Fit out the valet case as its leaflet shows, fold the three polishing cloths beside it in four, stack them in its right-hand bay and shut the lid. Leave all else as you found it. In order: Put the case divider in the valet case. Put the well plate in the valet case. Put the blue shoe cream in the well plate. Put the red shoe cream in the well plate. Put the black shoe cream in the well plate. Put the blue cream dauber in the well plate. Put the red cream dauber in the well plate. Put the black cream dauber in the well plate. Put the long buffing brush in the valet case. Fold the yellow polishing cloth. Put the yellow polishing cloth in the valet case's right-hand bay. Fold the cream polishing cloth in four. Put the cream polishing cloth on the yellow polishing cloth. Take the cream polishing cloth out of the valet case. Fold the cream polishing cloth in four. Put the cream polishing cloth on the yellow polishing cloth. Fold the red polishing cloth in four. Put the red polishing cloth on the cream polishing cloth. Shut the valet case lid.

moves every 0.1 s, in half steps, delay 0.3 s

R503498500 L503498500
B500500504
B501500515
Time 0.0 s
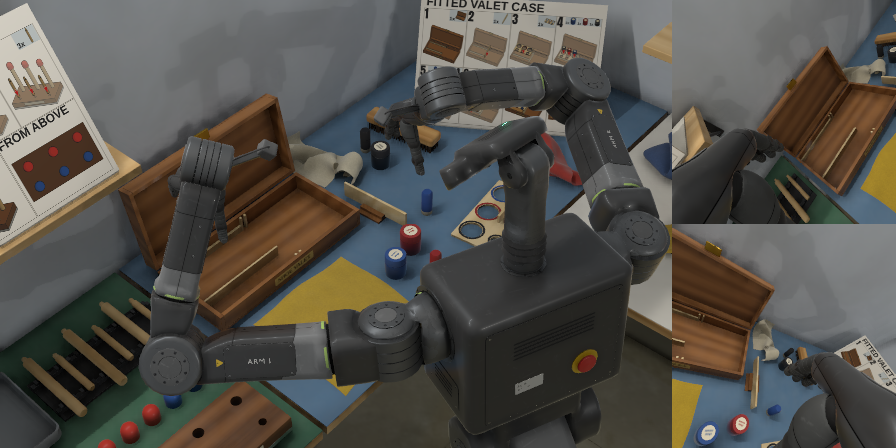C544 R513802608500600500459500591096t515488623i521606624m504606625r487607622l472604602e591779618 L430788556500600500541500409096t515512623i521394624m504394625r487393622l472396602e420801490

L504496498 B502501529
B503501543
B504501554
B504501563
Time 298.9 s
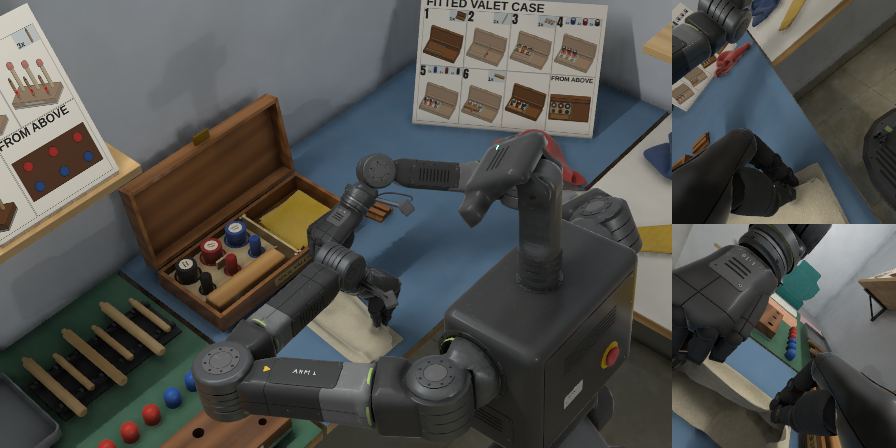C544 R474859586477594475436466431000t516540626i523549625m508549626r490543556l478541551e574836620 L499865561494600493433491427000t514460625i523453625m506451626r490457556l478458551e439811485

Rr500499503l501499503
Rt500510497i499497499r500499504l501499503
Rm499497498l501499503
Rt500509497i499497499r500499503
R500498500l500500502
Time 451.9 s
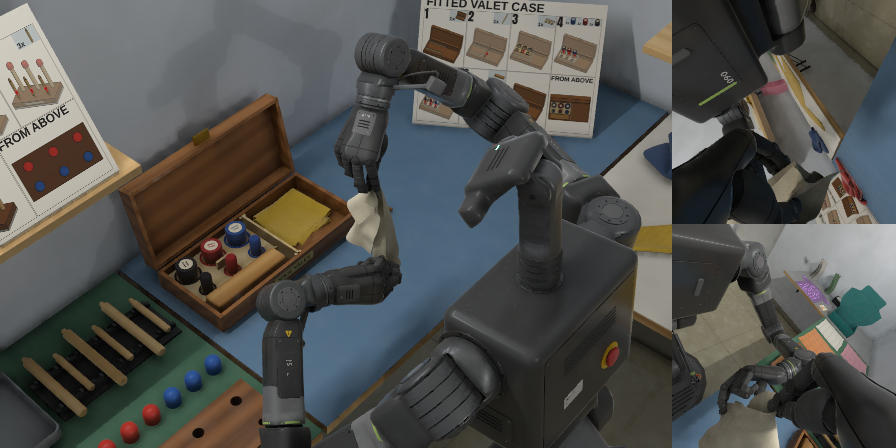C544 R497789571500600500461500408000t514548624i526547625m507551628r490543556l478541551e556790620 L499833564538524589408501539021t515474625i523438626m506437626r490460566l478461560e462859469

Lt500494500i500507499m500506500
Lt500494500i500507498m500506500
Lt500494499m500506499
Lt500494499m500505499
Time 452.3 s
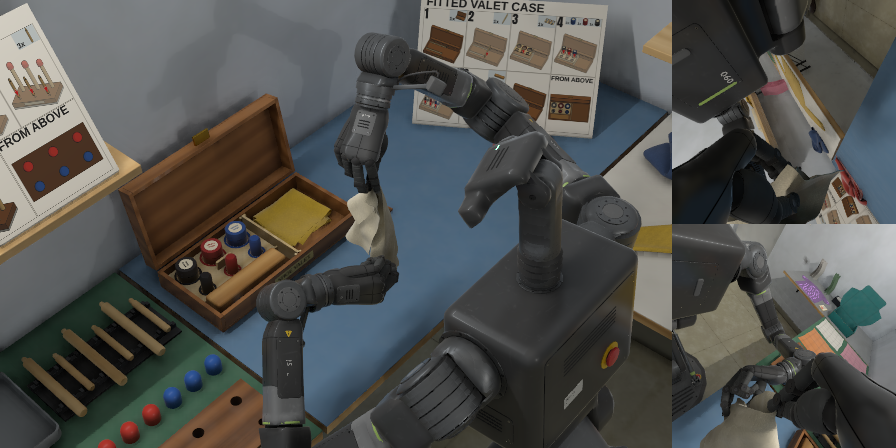C544 R497789571500600500461500408000t514548624i526547625m507551628r490543556l478541551e556790620 L499833564538524589408501539007t515468625i524446626m506445626r490460566l478461560e462859469

Lt500493499
Lt501493498i499502499m500503498
Lt502482493i497508497m499509495r500500498l501500498
Lt503472488i495513495m498514492r500500497
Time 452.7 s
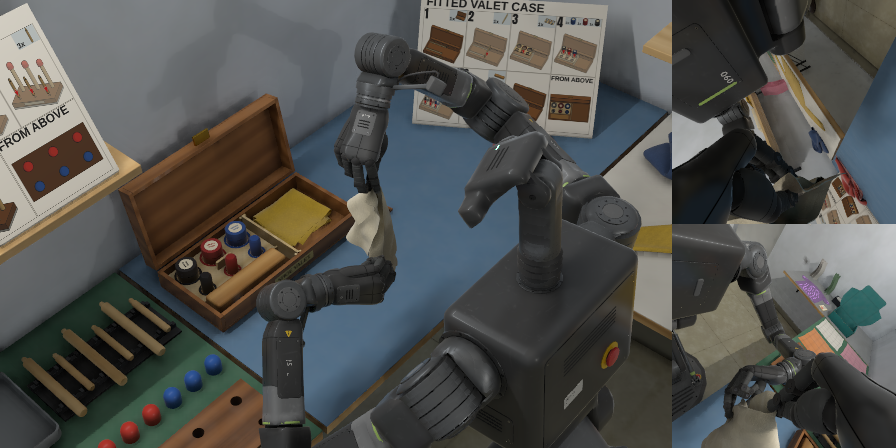C544 R497789571500600500461500408000t514548624i526547625m507551628r490543556l478541551e556790620 L499833564538524589408501539000t515464625i524451625m507451626r490460566l478461560e462859469

Lt504469486i495514494m497516491r500500497l501500497
Li496514493r500500497l501500497
Li497515493r500500497
Li496514494r500500497l500500498
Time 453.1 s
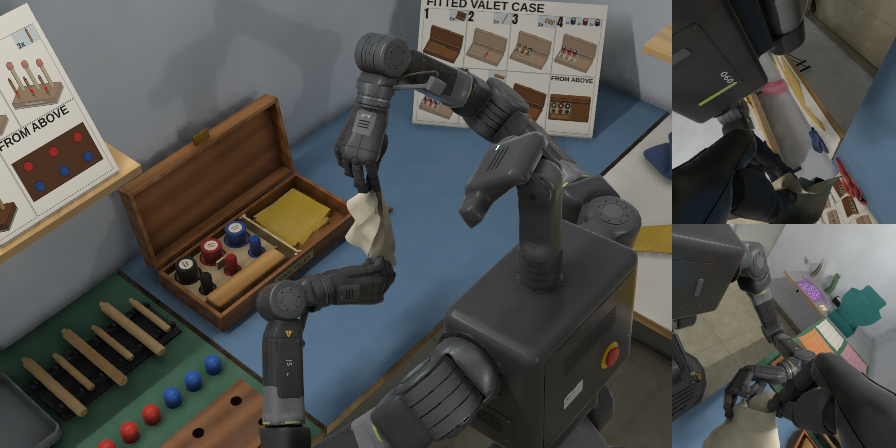C544 R497789571500600500461500408000t514548624i526547625m507551628r490543556l478541551e556790620 L499833564538524589408501539000t514462625i522451625m506452626r490460564l479461558e462859469

Li495513494r500500497l500500498
Ll500500498
Lt505470486i497514493r500499497l500499498
Ll500499498
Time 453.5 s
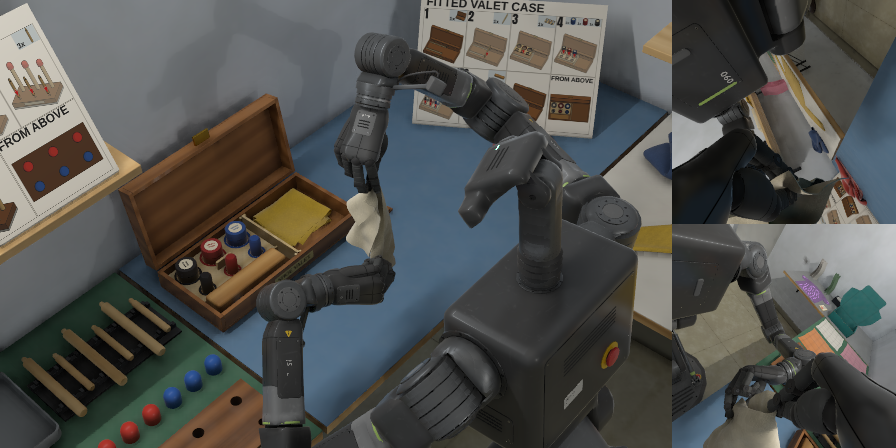C544 R497789571500600500461500408000t514548624i526547625m507551628r490543556l478541551e556790620 L499833564538524589408501539000t514462625i523452625m506452626r490460560l479461555e462859469

hold
Lr500499499l500499499
hold
Lr499499499l500499499
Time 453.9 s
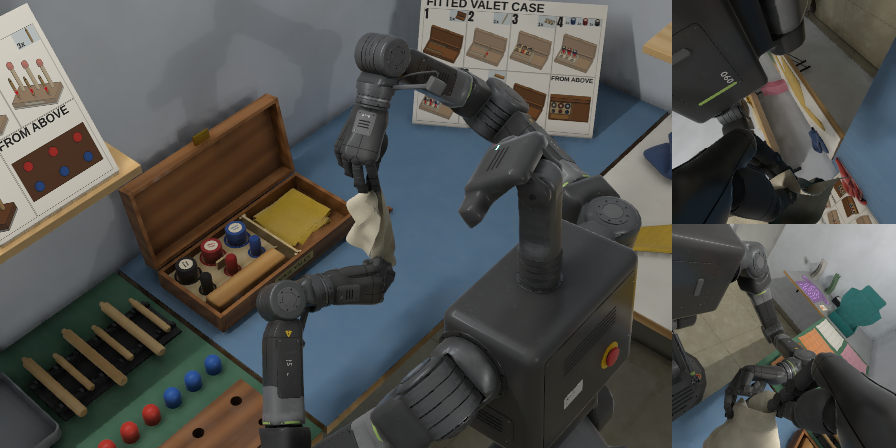C544 R497789571500600500461500408000t514548624i526547625m507551628r490543556l478541551e556790620 L499833564538524589408501539000t514462625i523451625m506452626r490459557l479460552e462859469

Lr499499499
hold
Lr500499499
hold
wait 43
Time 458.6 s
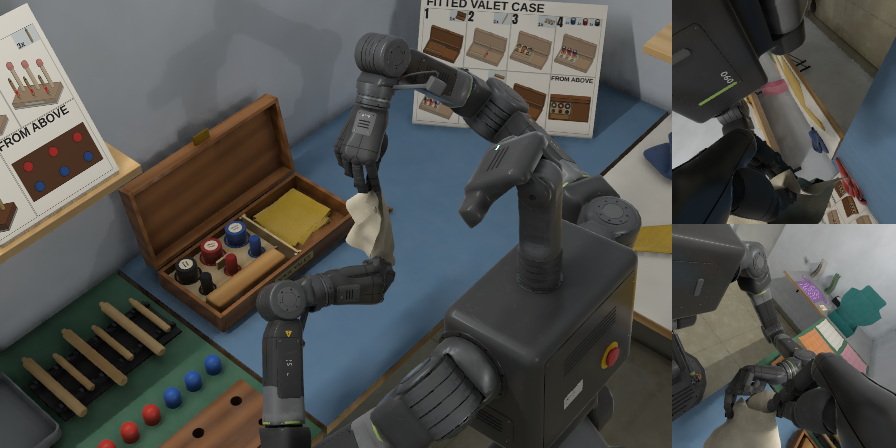C544 R497789571500600500461500408000t514548624i526547625m507551628r490543556l478541551e556790620 L499833564538524589408501539000t514462625i523451625m506452626r490457556l478459551e462859469

R500498500 L502498497497498500500
R497500500 L502498494494496501500
R493500499500502500500 L505496491491494498500
R490502500500504500500 L504496488487492497500
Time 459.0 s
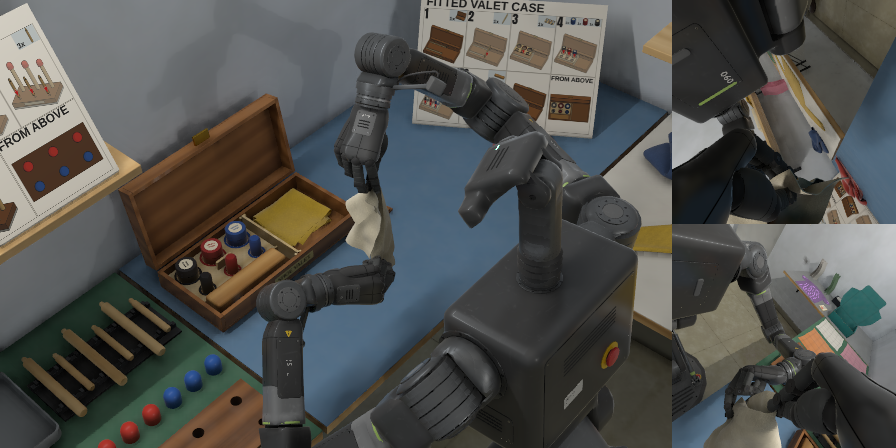C544 R497789571500600500461500408000t514548624i526547625m507551628r490543556l478541551e556790620 L499833564538524589408501539000t514462625i523451625m506452626r490457556l478459551e462859469

R487504500500504500500 L504498485484490498500
R484506500500504500500 L504500485482488496500
R480508502500504500500 L506500482478486496500
R478512503502506501500 L506500479474486495500
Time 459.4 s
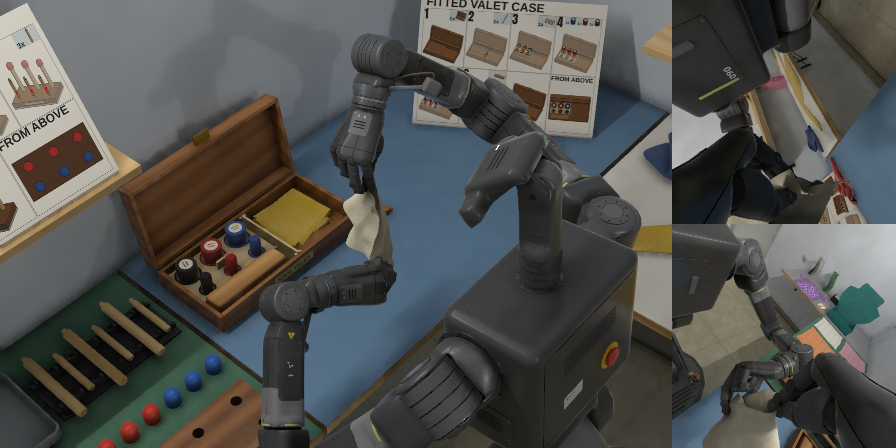C544 R495790572500600500460500409000t514548624i526547625m507551628r490543556l478541551e555790620 L500833562534531589406505534000t514462625i523451625m506452626r490457556l478459551e460858467

R478516503502506501500e498500499 L504498478474484495500
R478516503500506500500 L505498481474484495500e488486486
R476516504500506500500 L505498481472484493500i496514494
R475518503499506502500 L504498482472484493500
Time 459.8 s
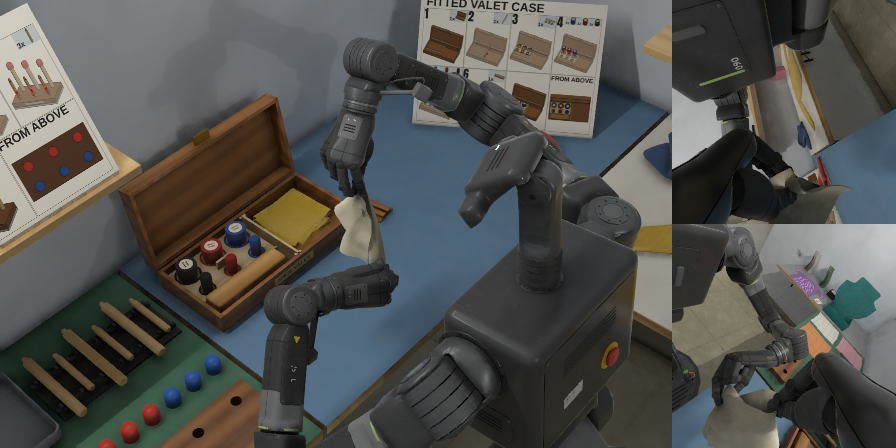C544 R490792572500600500456500410000t514548624i526547625m507551628r490543556l478541551e553790619 L500834558526544586404513523000t514462624i523451625m506452626r490457556l478459551e458856463

R478520503499506502500 L502498484474482495500
R478522503500506500500 L502498484474482495500i498516493
R478522503502506501500 L501498486474484495500
R478522503502506501500 L500496487474484495500
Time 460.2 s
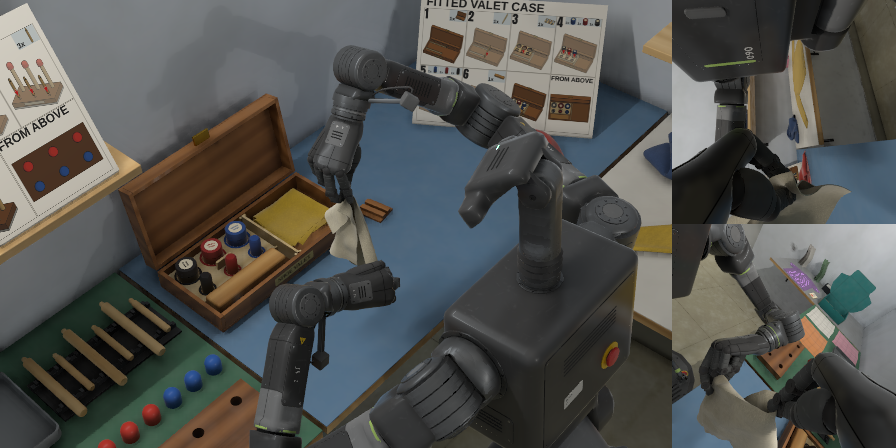C544 R484796573500600499453499412000t514548624i526547625m507551628r490543556l478541551e552791618 L500834554519560578402520508000t513461624i520450625m506452626r490457556l478459551e455852460

R476524504500506500500 L500496487472484493500i495513494
R476526504500506500500 L499496489472484493500
R476528504500508500500 L497498490471484495500
R478528503502506501500 L497496490472484496500
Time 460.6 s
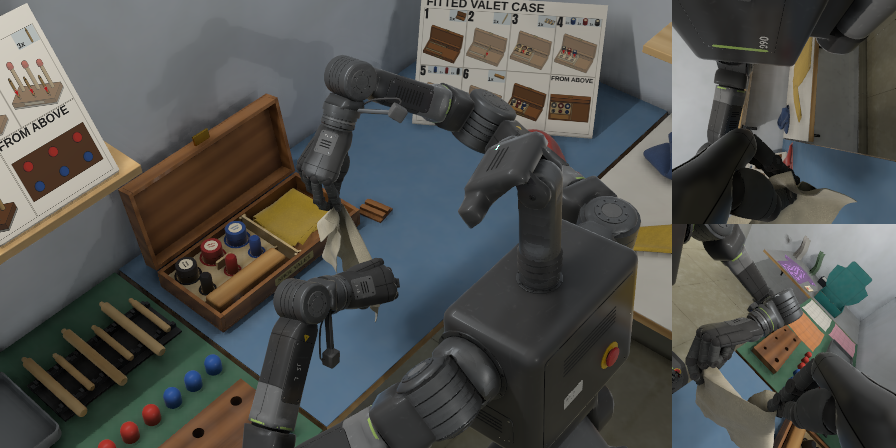C544 R479801574500600500449500414000t514548624i526547625m507551628r490543556l478541551e550793618 L500835551513573567403524492000t514461624i525453625m507452626r490457556l478459551e452847459

R478528503500506503500 L497496490474484495500
R478528503499506502500 L496496492474482495500
R479530504500506500500 L495498493474482495500
R479532504500506500500 L494498495474484495500
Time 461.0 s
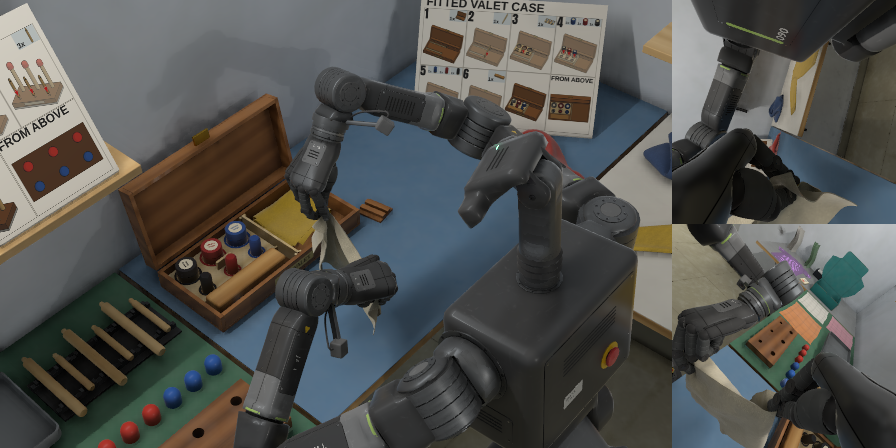C544 R473808574500600500445500416000t514548624i526547625m507551628r490543556l478541551e548796617 L499835548509585552406525475000t514461624i525453624m507452626r490457556l478459551e448842461

R478532503500506500500 L492498497472484493500
R476532504500506500500 L491496498471484495500
R478534503502506501500 L491498498472484496500
R478536503502508501500 L490498497474484495500
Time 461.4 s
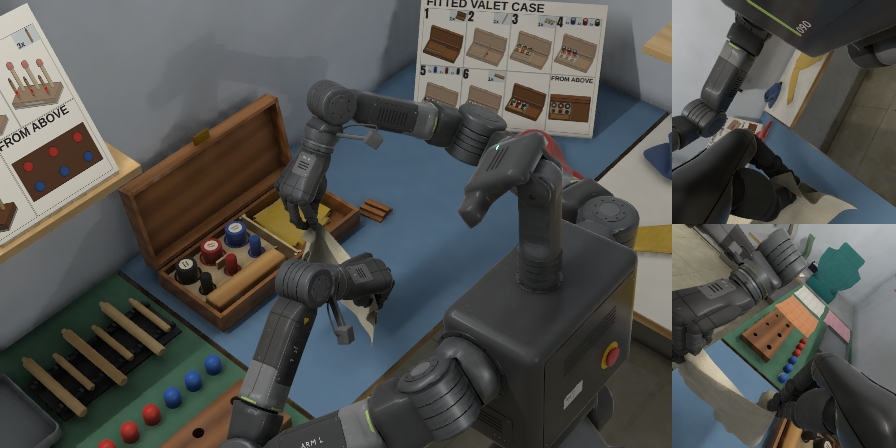C544 R468814575500600500441500419000t514548624i526547625m507551628r490543556l478541551e547800615 L497835547507593536411523460000t514461624i525453624m507452626r490457556l478459551e446838463

R478534503499506502500 L488498499474484495500
R478534503499506502500 L487498500474482495500
R476536504500506500500e491510493 L485500503472482496500
R476536504502506501500 L485498503474484495500
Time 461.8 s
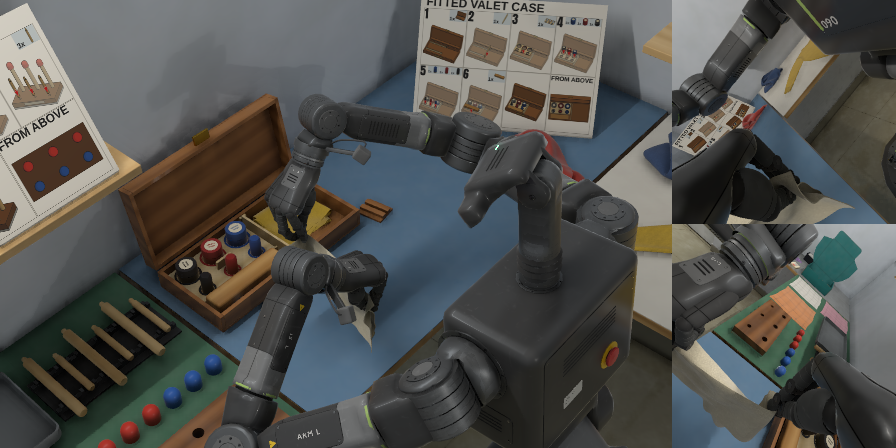C544 R463822576500600500438500422000t514548624i526547625m507551628r490543556l478541551e545803614 L494835545509598518418517446000t514461624i525453624m507451626r490457556l478459551e444834467

R479532504502506501500 L485498503475486496500
R483530502 L488500503478488496500
R487526500499504502500 L489500504482490496500
R490520503499504502500 L492500504486490499500
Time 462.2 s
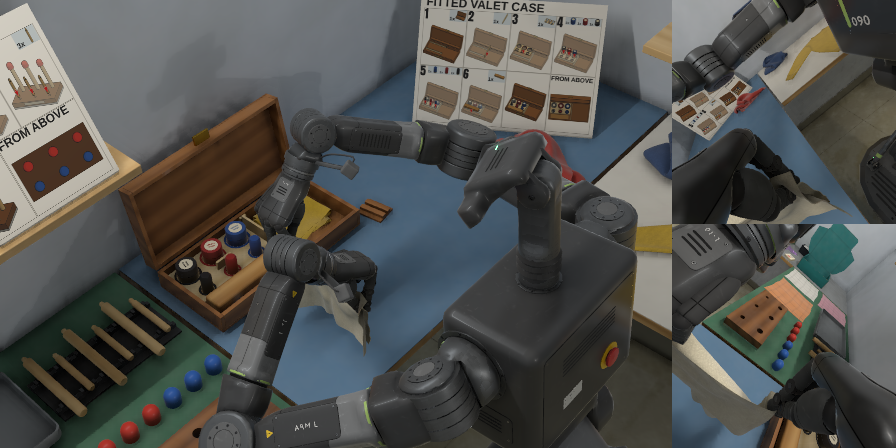C544 R457830577500600500435500424000t514548624i526547625m507551628r490543556l478541551e543806612 L491836545512599500426508434000t514461624i525453624m507451627r490457556l478459551e442830470

R493514502 L493498502490492500500
R496510502500502500500 L496498502493496499500
L499498502496498499500
hold
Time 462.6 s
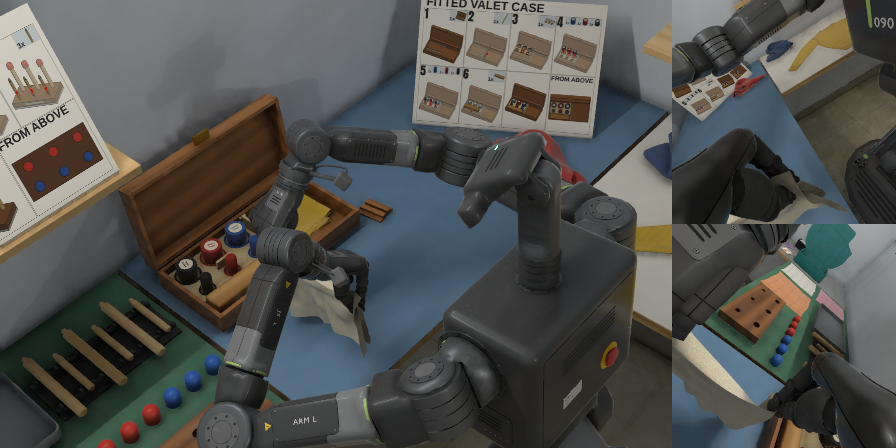C544 R454835577500600500433500426000t514548624i526547625m507551628r490543556l478541551e541809611 L488836546514598488431501428000t514461624i525453624m507451627r490457556l478459551e442828473

L503498500
hold
hold
hold
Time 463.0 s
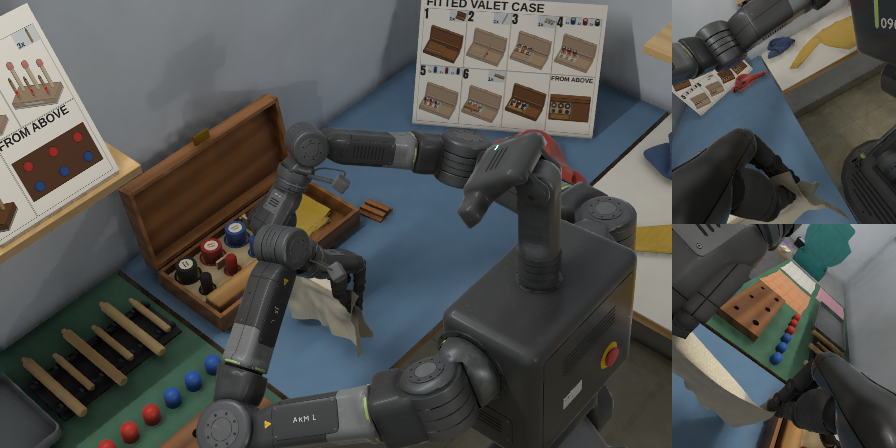C544 R454837577500600499432500427000t514548624i526547625m507551628r490543556l478541551e541809610 L488836546515598486432500427000t514461624i525453624m507451627r490457556l478459551e441828474

R501498498
hold
hold
hold
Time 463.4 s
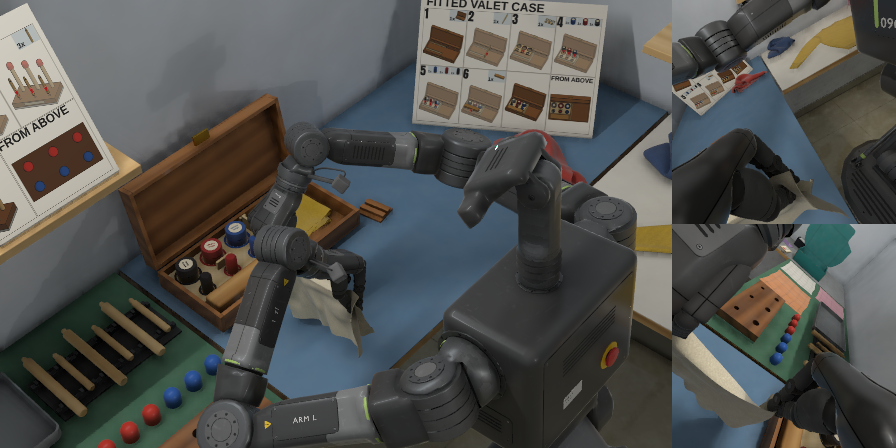C544 R454837577500600500432500427000t514548624i526547625m507551628r490543556l478541551e541809610 L488836546515598486432500427000t514461624i525453624m507451627r490457556l478459551e441828473

hold
hold
hold
hold
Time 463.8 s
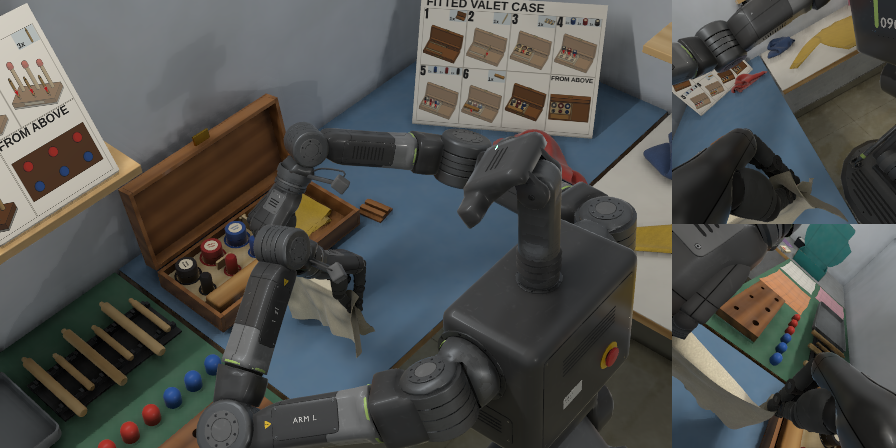C544 R453837577500600500432500427000t514548624i526547625m507551628r490543556l478541551e541809610 L488836546515598486432500427000t514460624i525453624m507451627r490457556l478459551e441828473

hold
hold
hold
hold
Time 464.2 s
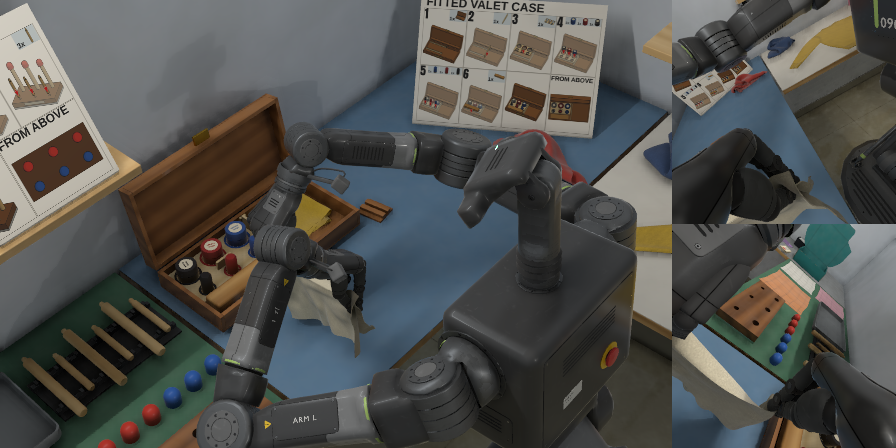C544 R453837577500600500432500427000t514548624i526547625m507551628r490543556l478541551e541809610 L488836546515598486432500427000t514460624i525453624m507451627r490457556l478459551e441828473

hold
hold
hold
hold
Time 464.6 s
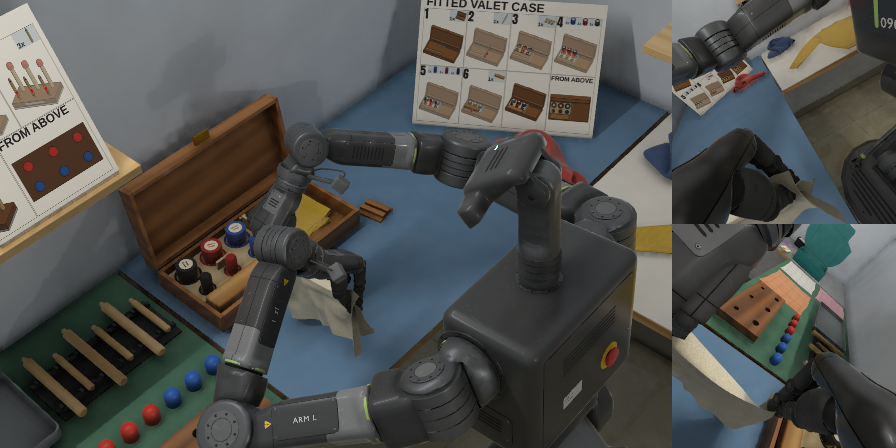C544 R453837577500600500432500427000t514548624i526547625m507551628r490543556l478541551e541809610 L488836546515598486432500427000t514460624i525453624m507451627r490457556l478459551e441828473

hold
hold
hold
hold
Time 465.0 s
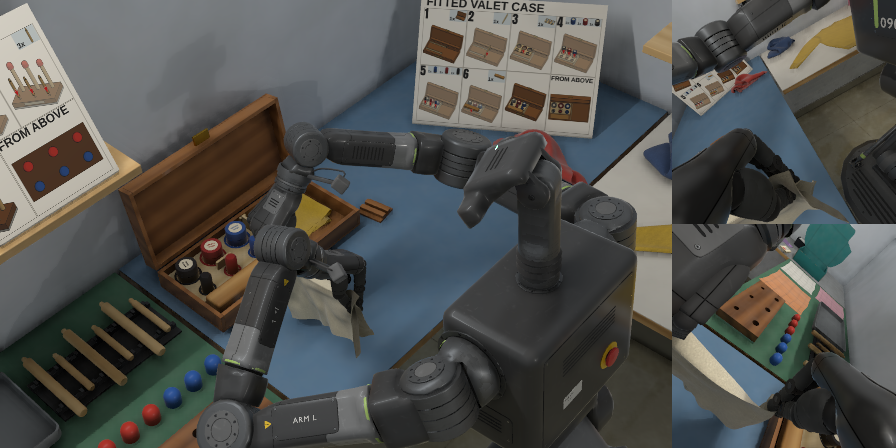C544 R453837577500600500432500427000t514548624i526547625m507551628r490543556l478541551e541809610 L488836546515598486432500427000t514460624i525453624m507451627r490457556l478459551e441828473

hold
hold
hold
hold
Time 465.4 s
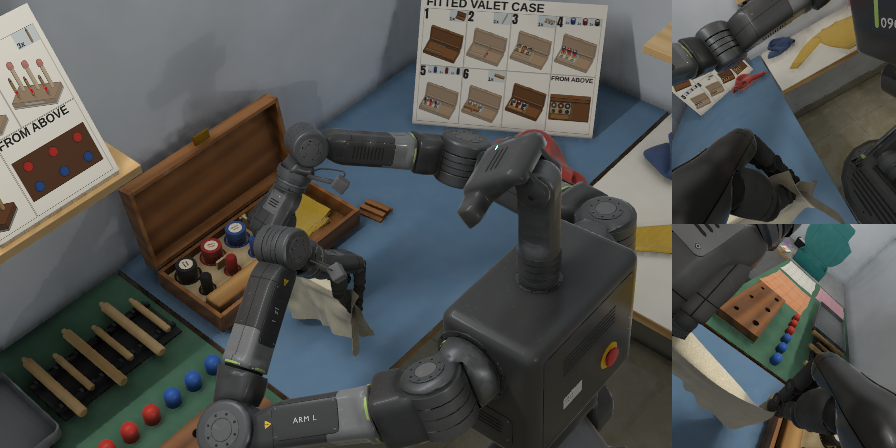C544 R453837577500600500432500427000t514548624i526547625m507551628r490543556l478541551e541809610 L488836546515598486432500427000t514460624i525453624m507451627r490457556l478459551e441828473

hold
hold
hold
hold
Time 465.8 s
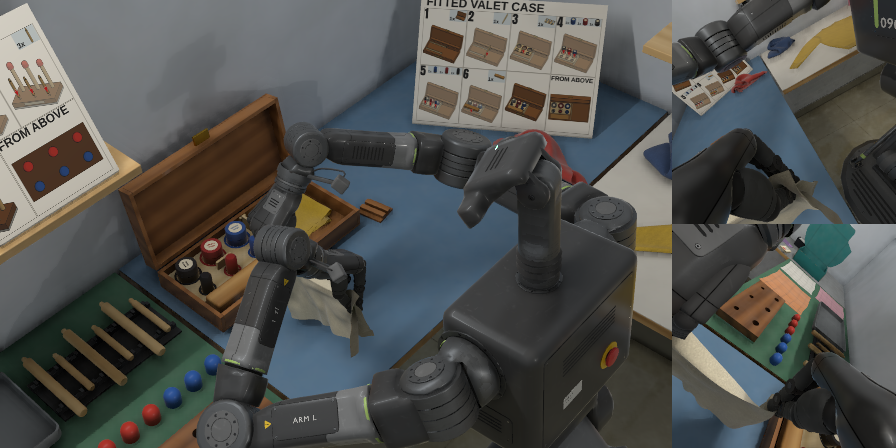C544 R453837577500600500432500427000t514548624i526547625m507551628r490543556l478541551e541809610 L488836546515598486432500427000t514460624i525453624m507451627r490457556l478459551e441828473

hold
hold
hold
hold
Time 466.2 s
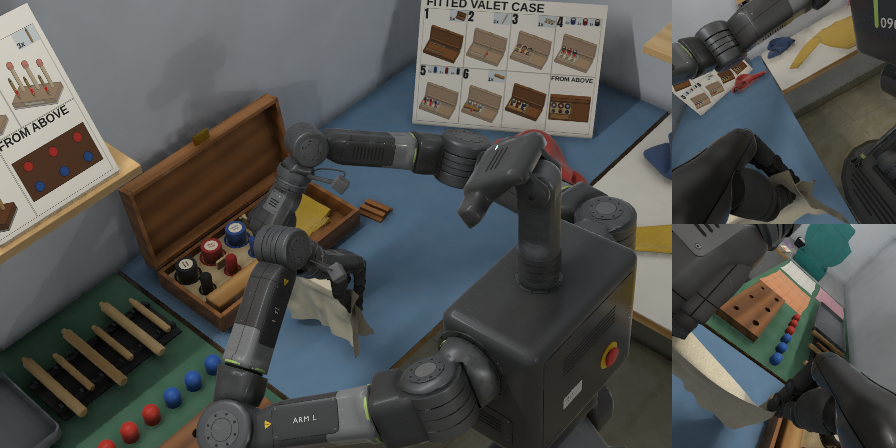C544 R453837577500600500432500427000t514548624i526547625m507551628r490543556l478541551e541809610 L488836546515598486432500427000t514460624i525453624m507451627r490457556l478459551e441828473

hold
hold
hold
hold
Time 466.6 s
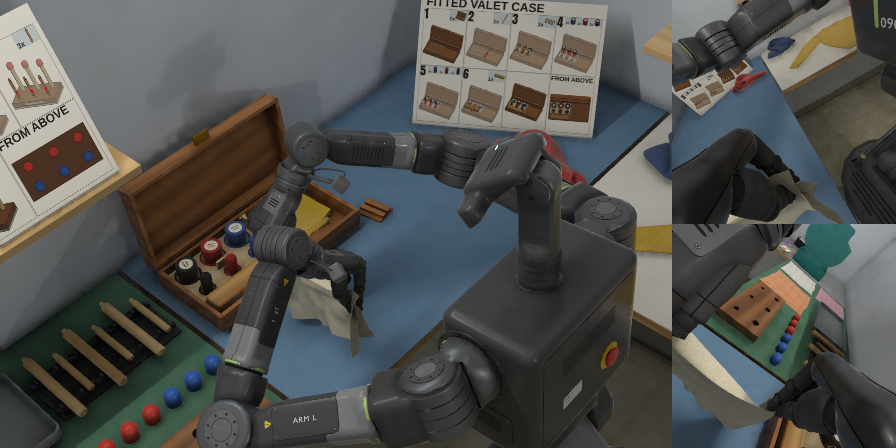C544 R453837577500600500432500427000t514548624i526547625m507551628r490543556l478541551e541809610 L488836546515598486432500427000t514460624i525453624m507451627r490457556l478459551e441828473

hold
hold
hold
hold
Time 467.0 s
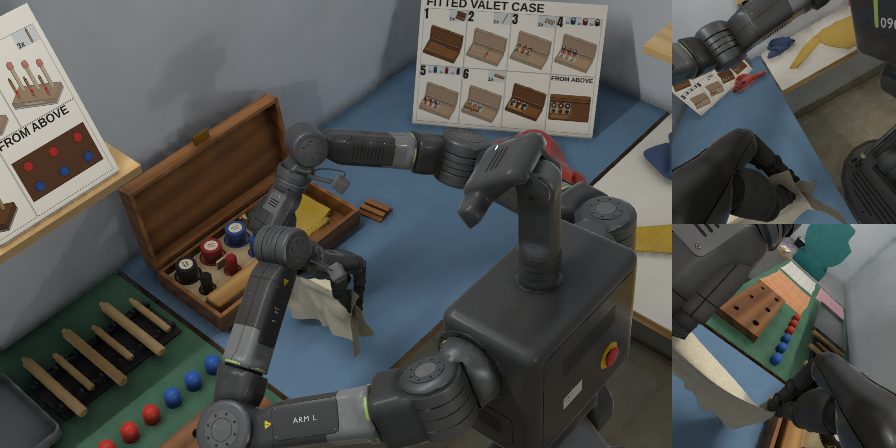C544 R453837577500600500432500427000t514548624i526547625m507551628r490543556l478541551e541809610 L488836546515598486432500427000t514460624i525453624m507451627r490457556l478459551e441828473

hold
hold
hold
hold
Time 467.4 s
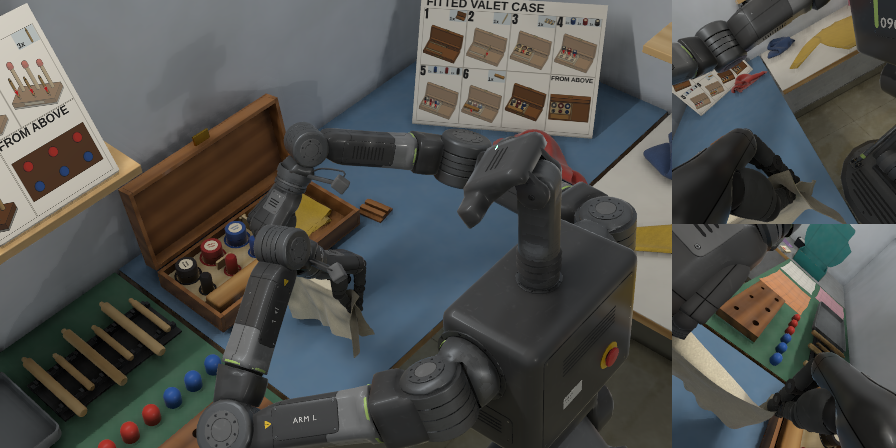C544 R453837577500600500432500427000t514548624i526547625m507551628r490543556l478541551e541809610 L488836546515598486432500427000t514460624i525453624m507451627r490457556l478459551e441828473

hold
hold
hold
hold
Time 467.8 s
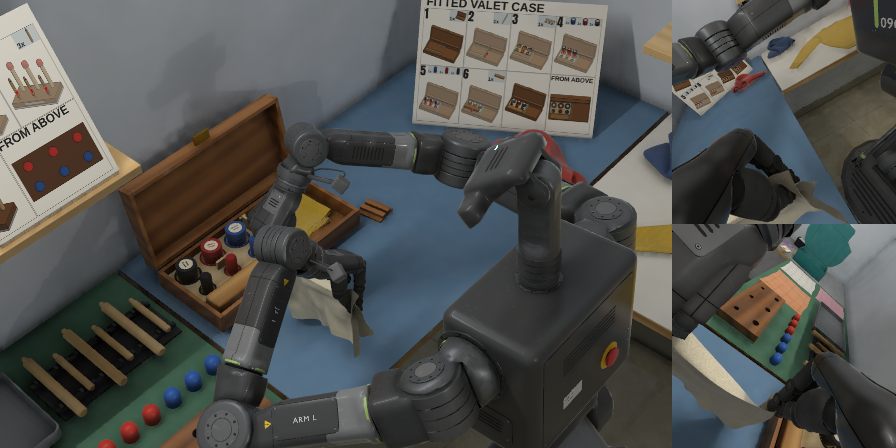C544 R453837577500600500432500427000t514548624i526547625m507551628r490543556l478541551e541809610 L488836546515598486432500427000t514460624i525453624m507451627r490457556l478459551e441828473

hold
hold
hold
hold
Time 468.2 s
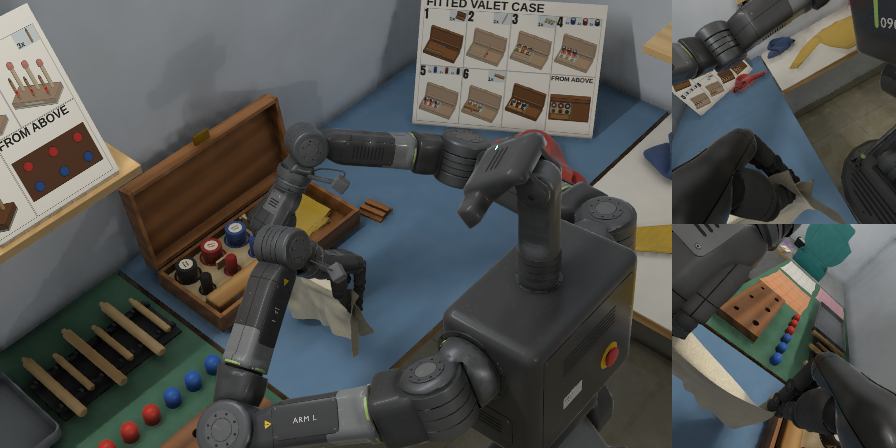C544 R453837577500600500432500427000t514548624i526547625m507551628r490543556l478541551e541809610 L488836546515598486432500427000t514460624i525453624m507451627r490457556l478459551e441828473

hold
hold
hold
hold
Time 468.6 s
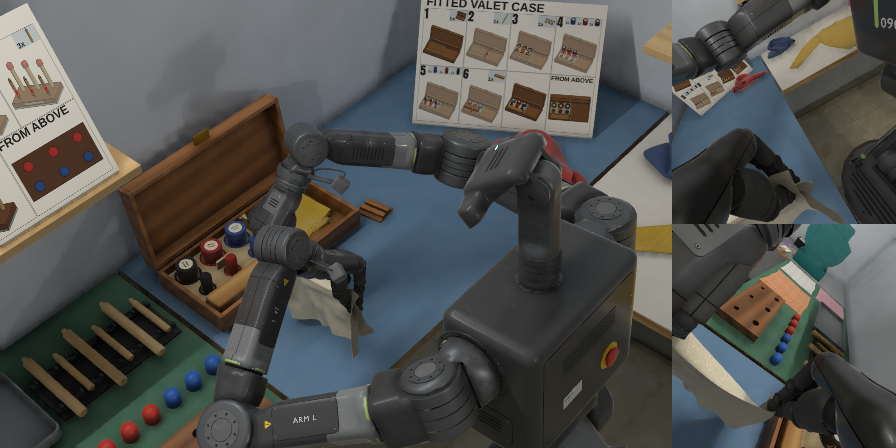C544 R453837577500600500432500427000t514548624i526547625m507551628r490543556l478541551e541809610 L488836546515598486432500427000t514460624i525453624m507451627r490457556l478459551e441828473

hold
hold
hold
hold
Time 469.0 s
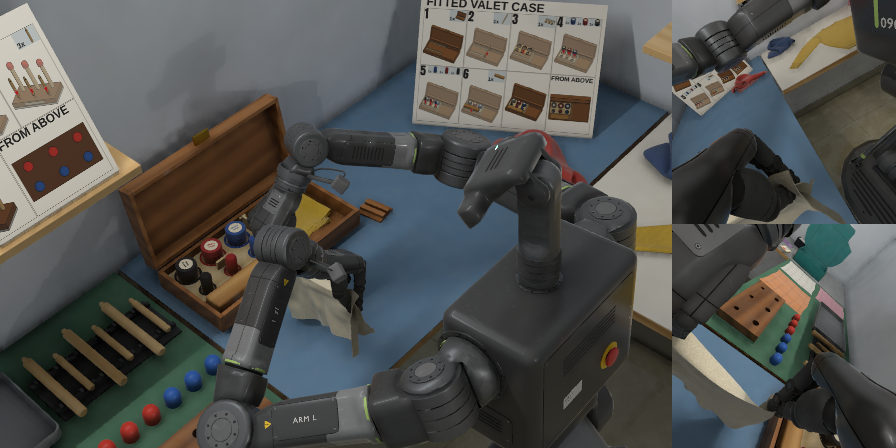C544 R453837577500600500432500427000t514548624i526547625m507551628r490543556l478541551e541809610 L488836546515598486432500427000t514460624i525453624m507451627r490457556l478459551e441828473

hold
hold
hold
hold
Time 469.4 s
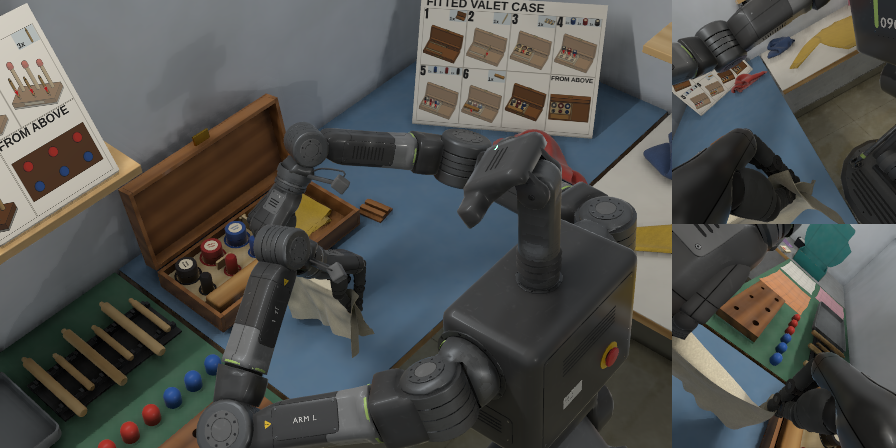C544 R453837577500600500432500427000t514548624i526547625m507551628r490543556l478541551e541809610 L488836546515598486432500427000t513460624i525453624m507451627r490457556l478459551e441828473

hold
hold
hold
hold
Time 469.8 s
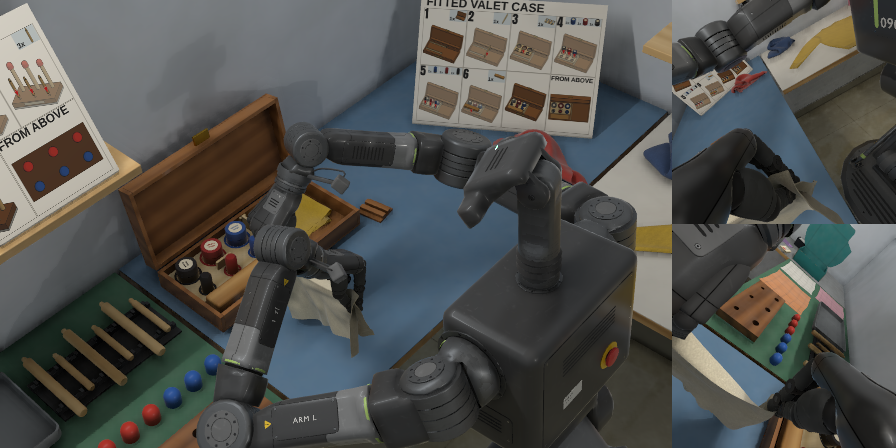C544 R453837577500600500432500427000t514548624i526547625m507551628r490543556l478541551e541809610 L488836546515598486432500427000t513460624i525453624m507451627r490457556l478459551e441828473

hold
hold
hold
hold
